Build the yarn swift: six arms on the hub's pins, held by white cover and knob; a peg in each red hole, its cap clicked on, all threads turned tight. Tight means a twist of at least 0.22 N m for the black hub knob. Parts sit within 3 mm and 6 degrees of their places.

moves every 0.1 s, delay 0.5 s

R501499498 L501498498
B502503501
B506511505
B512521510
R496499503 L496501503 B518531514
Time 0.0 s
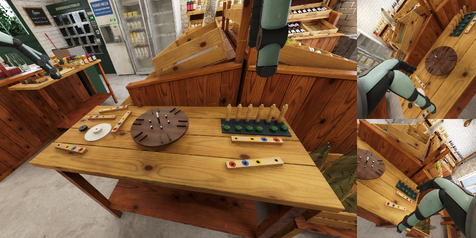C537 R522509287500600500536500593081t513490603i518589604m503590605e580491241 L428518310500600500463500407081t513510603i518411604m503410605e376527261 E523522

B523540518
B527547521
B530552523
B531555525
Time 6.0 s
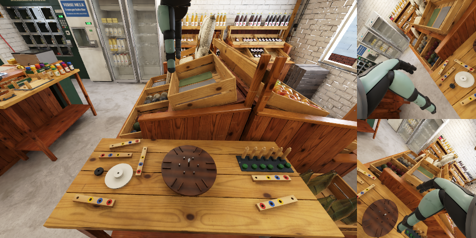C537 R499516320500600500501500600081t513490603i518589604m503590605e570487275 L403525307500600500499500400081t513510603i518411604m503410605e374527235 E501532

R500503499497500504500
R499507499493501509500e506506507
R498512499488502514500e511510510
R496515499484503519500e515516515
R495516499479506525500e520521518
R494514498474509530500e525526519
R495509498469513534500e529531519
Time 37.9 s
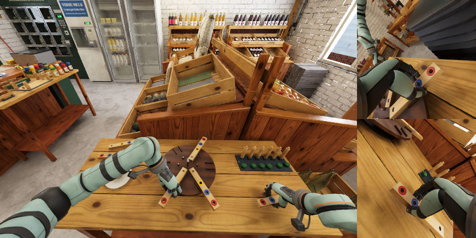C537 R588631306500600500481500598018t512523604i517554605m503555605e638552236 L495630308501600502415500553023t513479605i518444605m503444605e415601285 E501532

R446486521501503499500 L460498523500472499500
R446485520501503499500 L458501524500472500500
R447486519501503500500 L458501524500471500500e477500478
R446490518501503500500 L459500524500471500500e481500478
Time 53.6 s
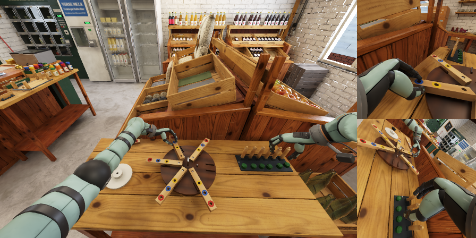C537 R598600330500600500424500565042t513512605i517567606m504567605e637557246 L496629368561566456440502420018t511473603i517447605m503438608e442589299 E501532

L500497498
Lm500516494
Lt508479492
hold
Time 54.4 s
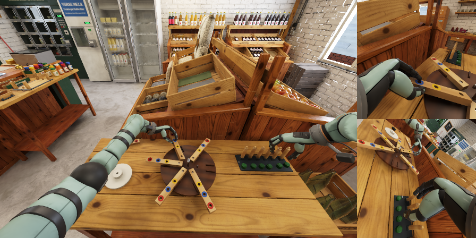C537 R598600330500600500424500565042t513512605i517567606m504567605e637557246 L496625368561566456440502420018t511474603i517448605m503439607e439591298 E501532

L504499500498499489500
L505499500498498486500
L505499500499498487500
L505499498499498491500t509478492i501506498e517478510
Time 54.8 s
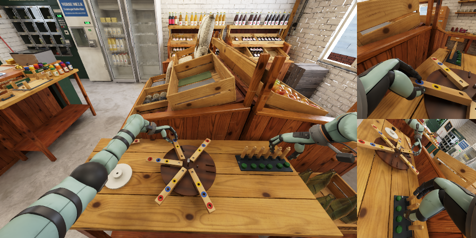C537 R598600330500600500424500565042t513512605i517567606m504567605e637557246 L496625368561566456440502420018t512474603i517447605m502439607e439591299 E501532

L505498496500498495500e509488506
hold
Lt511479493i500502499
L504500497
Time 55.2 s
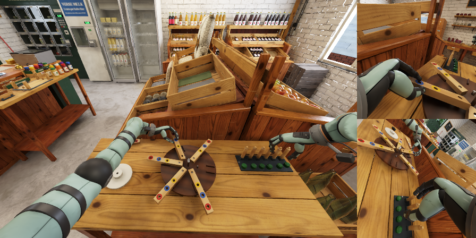C537 R598600329500600500424500565042t513512605i517567606m504567605e637557246 L497624369571553454441511420014t511474603i516457601m502439607e446584302 E501532

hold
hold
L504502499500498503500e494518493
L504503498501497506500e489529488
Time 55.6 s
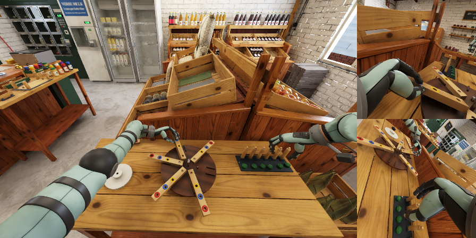C537 R598601329500600500424500565042t513512605i517567606m504567605e637557245 L498624368574548454441514420013t511473603i518459601m502437607e448581303 E501532

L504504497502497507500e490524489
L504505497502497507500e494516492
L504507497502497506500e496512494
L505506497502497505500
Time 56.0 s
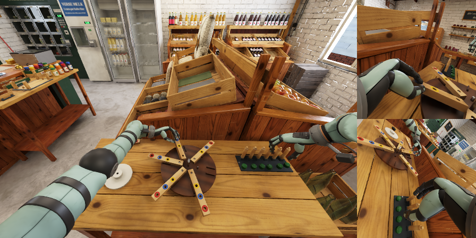C537 R598600329500600500424500565042t513512605i517567606m504567605e637557246 L498624368573550454441513420012t513473603i517460601m502437607e446583302 E501532

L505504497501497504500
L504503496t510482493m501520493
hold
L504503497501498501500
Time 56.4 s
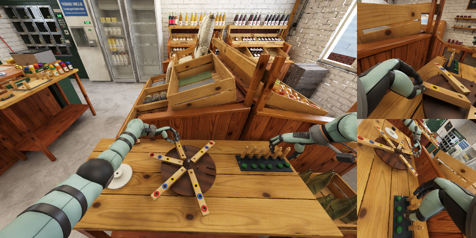C537 R598600329500600500424500565042t513512605i517567606m504567605e637557246 L498626369569557456441509420012t513472603i518459601m502436608e443590299 E501532

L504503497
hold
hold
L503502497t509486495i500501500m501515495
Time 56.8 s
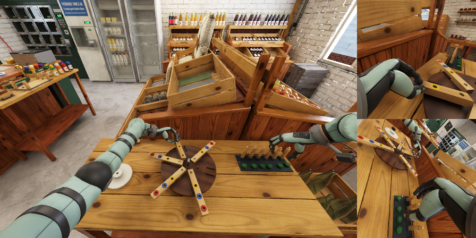C537 R598600329500600500424500565042t513512605i517567606m504567605e637557246 L498627369567560457442507419012t512472603i518459601m502434608e442591299 E501532

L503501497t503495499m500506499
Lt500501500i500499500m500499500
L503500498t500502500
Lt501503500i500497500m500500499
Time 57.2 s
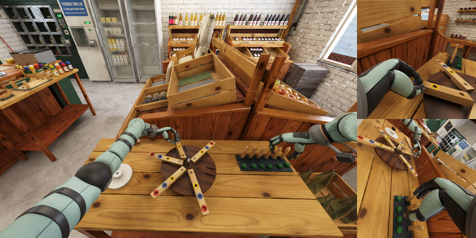C537 R598600329500600500424500565042t513512605i517567606m504567605e637557246 L498627369567561457442507419012t512472603i518459601m502434608e442591299 E501532

Lt501502500m500499499
Lt501506501i500490502m500498499
L498497499500500500500t502514502i500478504m501495498
L499491499501500501500t502523501i500467503m501491496
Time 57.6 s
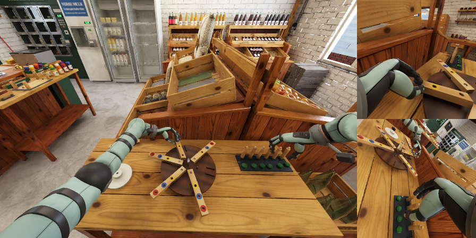C537 R598600329500600500424500565042t513512605i517567606m504567605e637557246 L499627369567561458442507419016t511473603i518458601m502431609e442591298 E501532

L499485498504501502500t501517500i500478502m501495497
L500487498510505505500t500508500i500490501m501500499
L501491498515508509500
L501493498518510512500m500503500
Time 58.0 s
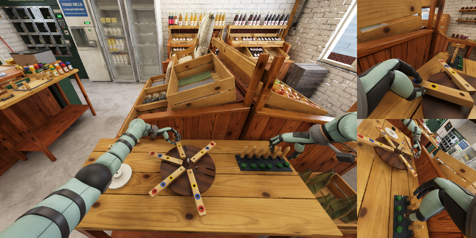C537 R598600330500600500424500565042t513512605i517567606m504567605e636557246 L499627369567561458442507419028t512479604i518448603m502429607e442592298 E501532

L501493499520511514500m500502500
L502494499519513514500
L502495499518514515500
L502495499517514516500
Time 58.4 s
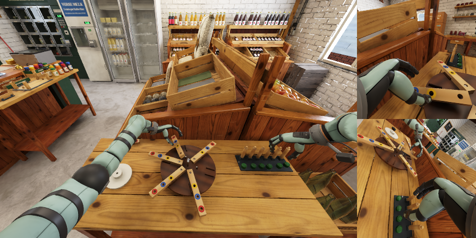C537 R598600330500600500424500565042t513512605i517567606m504567605e636557246 L499623369556575464435514426056t513495604i518427606m503426605e439592298 E501532

L503495499516514516500
L503496499514513515500
L502496500512512515500
L501497499509510512500
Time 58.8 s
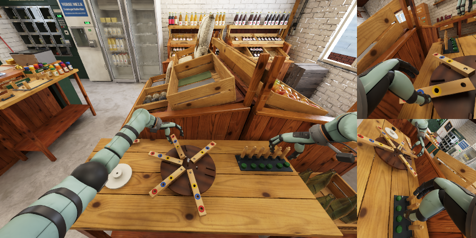C537 R598600330500600500424500565042t513512605i517567606m504567605e636557246 L499622370531593480418515445055t513494604i518427606m503427605e439590299 E501532

L501498499506507508500
L500499499503504504500
hold
hold
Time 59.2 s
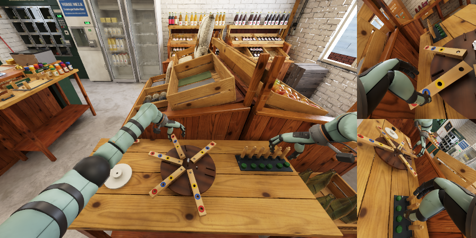C537 R598600330500600500424500565042t513512605i517567606m504567605e636557246 L500621370508599494408506462054t513494604i518427606m503427605e442586301 E501532

L499498498500500500500
hold
L497498499501500498500t500495500i500503500m500505500
L495500499502499493500
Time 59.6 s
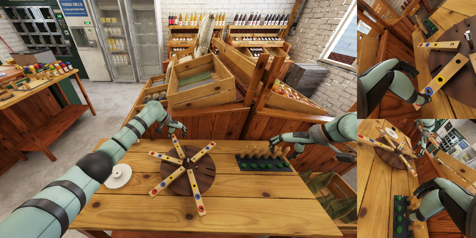C537 R598600330500600500424500565042t513512605i517567606m504567605e636557246 L500621371500600499405500469054t513494604i518427606m503427605e443584302 E501532

L492502498502499487500t500495500i500504500m500505500
L490503497503499482500t500497500i500504500
L489504497504498480500t500497500i500502500m500501500
L489504498504498482500t500489499i500507499m500504500
L491503498503499486500t500497500i500502500m500501500
L494501498502499490500t500501500i500500499
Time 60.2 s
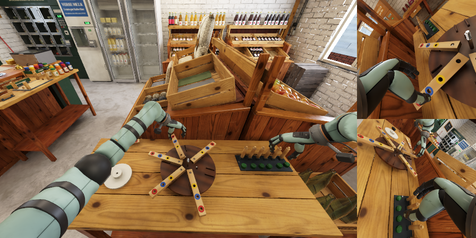C537 R598600330500600500424500565042t513512605i517567606m504567605e636557246 L499621371507600501405507468048t513491604i518430606m503431605e439588300 E501532

L496500499501499493500i500498500
L496501499501499494500
L497500498501500495500
hold
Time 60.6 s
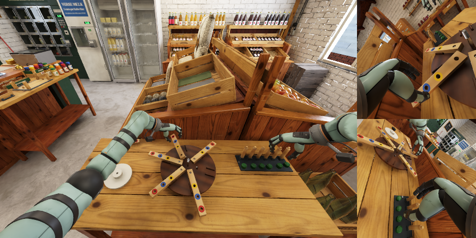C537 R598600330500600500424500565042t513512605i517567606m504567605e637557246 L496624370535593508412536468035t513483604i518436605m503435605e435598294 E501532

hold
L499498499
hold
L500501499t500495500i500505500m500505500
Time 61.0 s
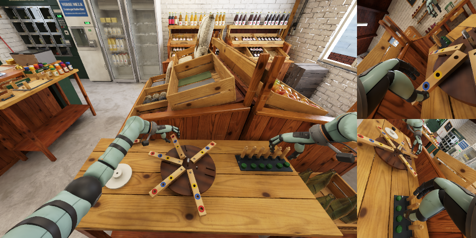C537 R598600330500600500424500565042t513512605i517567606m504567605e636557246 L495624370544589510417545468041t513487604i518434605m503434605e434601292 E501532

L503507500
L505510500t500495500i500505500m500505500
L505510500t500496500i500505500m500505500
L504508500t500496500i500505500m500505500
L502504499t500496500i500505500m500505500
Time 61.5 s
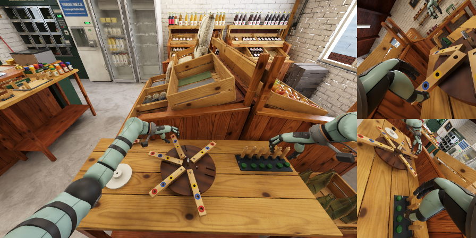C537 R598600330500600500424500565042t513512605i517567606m504567605e636557246 L495625370544589509417545468037t513486604i518436605m503436605e434601292 E501532

L501501499t500496500i500505500m500505500
Lt500496500i500505500m500505500
L499499499t500498500i500505500m500505500
Lt500495499i500502499m500501499
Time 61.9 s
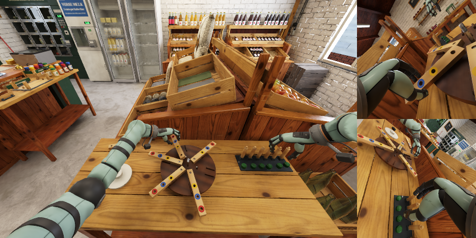C537 R598600330500600500424500565042t513512605i517567606m504567605e636557246 L497629371544589509417545468028t513482604i518441605m503441605e437601292 E501532

Lt501486496i500507497m500503498
Lt502477492i499513495m500505497
Lt502476491i499515495m501507497
Lm501508497
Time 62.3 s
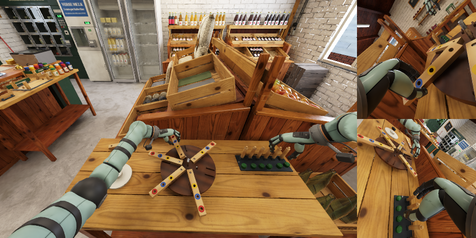C537 R598600330500600500424500565042t513512605i517567606m504567605e636557246 L498630371544589509417545468021t513480605i518446606m503446606e438601292 E501532

Li500516495m501509497
Lt502478492
hold
L499496499
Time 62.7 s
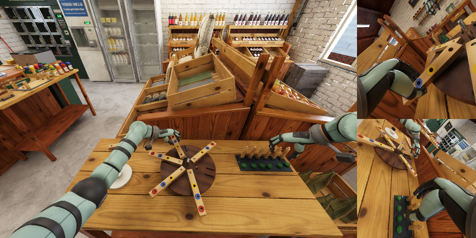C537 R598600330500600500424500565042t513512605i517567606m504567605e636557246 L498630371544589509417545468019t513477604i517446605m503445605e438601292 E501532

L499492498
L500488498500501502500
L500485499500502506500
L504485499500504512500
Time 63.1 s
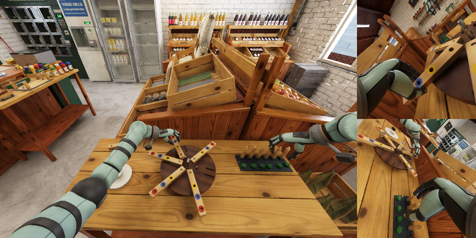C537 R598600330500600500424500565042t513512605i517567606m504567605e636557246 L498630371544589509417545468018t513477604i519446605m504446605e438601292 E501532

L512487499499506518500
L516490500498507521500
L516495500498506520500
L513499499499505516500
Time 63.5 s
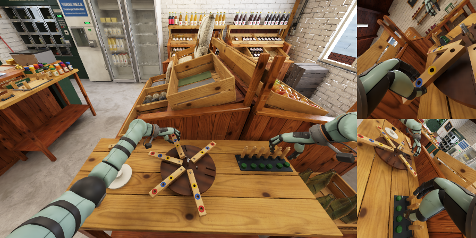C537 R598600330500600500424500565042t513512605i517567606m504567605e637557246 L498626371538592508413539470018t513477604i519446605m504446605e437599293 E501532

L508500499499504511500
L504501498499503507500
L501501498499502505500
L500500498500501503500
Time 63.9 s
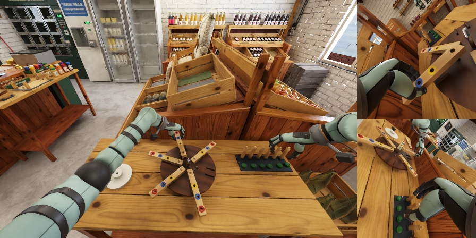C537 R598600330500600500424500565042t513512605i517567606m504567605e636557246 L503624371514599504404514477018t513477604i519446605m504446605e444587301 E501532

hold
hold
hold
hold
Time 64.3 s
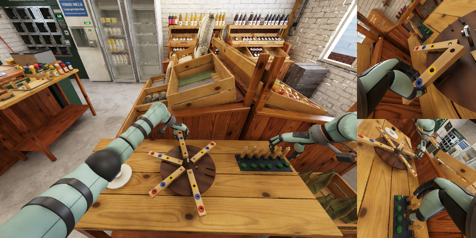C537 R598600330500600500424500565042t513512605i517567606m504567605e636557246 L506625371500600502402500482018t513477604i519446605m504446605e451581303 E501532

hold
L498498498
hold
hold
Lt503477492
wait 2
L499499498498498500500
